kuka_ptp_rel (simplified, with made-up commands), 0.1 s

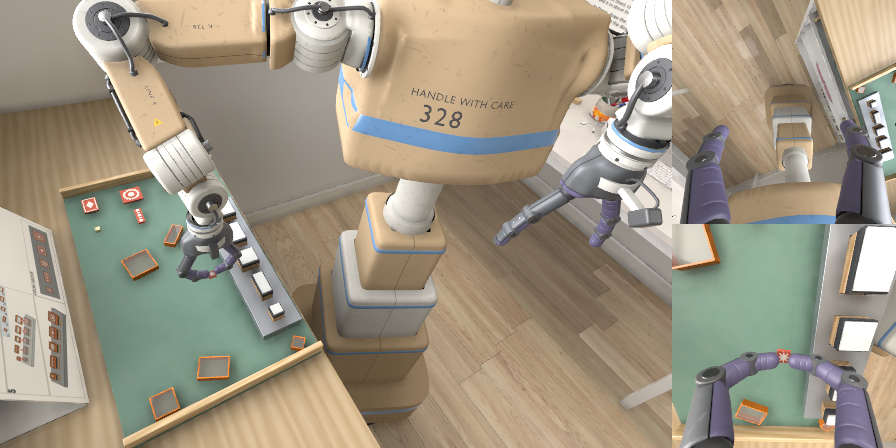R joints 60 87 -95 123 -60 -20 5, 191 -459 65, 0 0 -100, -43 90 0, 9, tips 0 -13 130, 0 12 131. L joints 135 -5 -106 85 -74 46 -90, 345 36 386, 0 0 -100, 0 -100 0, 126, tips 0 75 146, 0 -74 147. Torso joints 621. Base. Camera 670 -359 767, -66 17 -74, 10 98 15

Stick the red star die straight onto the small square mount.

R: PTP_REL {A1 4.30, A2 -3.53, A3 -3.71, A4 0.57, A5 -1.49, A6 -0.73, A7 4.42}
R: GRIP(0.0)
L: PTP_REL {A1 -0.10, A2 0.03, A3 0.02, A4 0.10, A5 0.04, A6 -0.13, A7 0.09}
